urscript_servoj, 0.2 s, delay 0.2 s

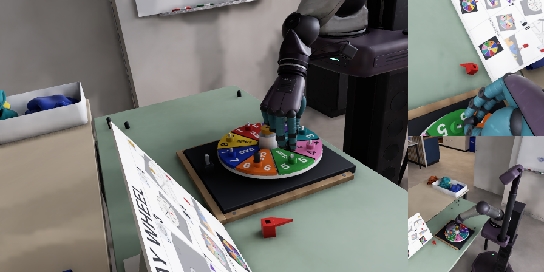R joints -80 49 -53 122 122 35 -104, 415 278 102, 0 0 -100, 77 63 0, 7, tips 15 34 124, 24 56 125, 6 56 125, -10 43 56, -22 42 51. Torso joints 720. Base. Camera 758 813 448, -25 -86 -45, -93 34 -12
servoj([-1.3883, 0.8482, -0.9260, 2.1357, 2.1313, 0.6116, -1.8138])
rq_move(237)
set_thumb([0.015, 0.034, 0.124])
set_index([0.024, 0.056, 0.125])
set_middle([0.006, 0.056, 0.125])
set_ring([-0.010, 0.043, 0.056])
set_little([-0.022, 0.042, 0.051])
set_torso([0.720])
set_base([0.000, 0.000, 0.0000])

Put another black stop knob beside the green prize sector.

servoj([-1.3937, 0.8527, -0.9227, 2.1444, 2.1438, 0.6165, -1.8227])
rq_move(255)
set_thumb([0.015, 0.046, 0.121])
set_index([0.023, 0.050, 0.123])
set_middle([0.006, 0.050, 0.122])
set_base([0.000, 0.000, 0.0001])
